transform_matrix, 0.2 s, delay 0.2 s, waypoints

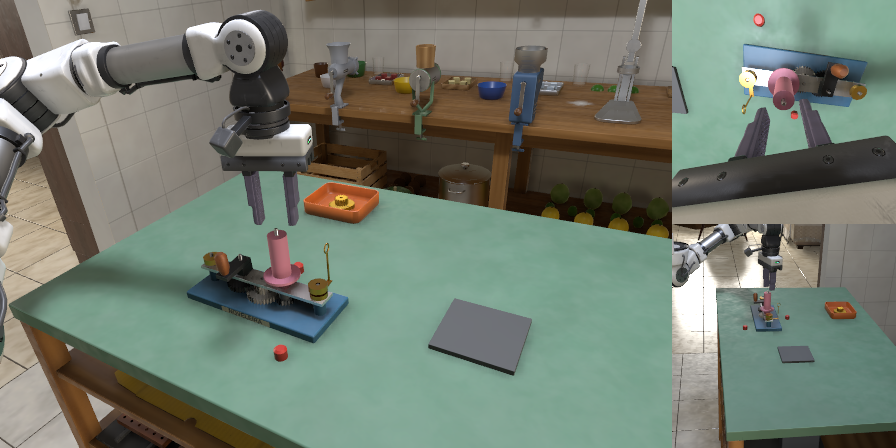R 576 -199 157, 0 0 -100, -18 98 0, 37. Base. Camera 51 -495 458, 82 33 -47, 34 -94 -6
matrix: -0.983 -0.182 0.001 0.576 -0.182 0.983 0.002 -0.199 -0.001 0.001 -1.000 0.157; gripper: 0.037
base: 0.000 0.000 0.000

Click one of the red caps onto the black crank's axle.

matrix: -1.000 0.017 0.001 0.626 0.017 1.000 0.001 -0.186 -0.001 0.001 -1.000 0.106
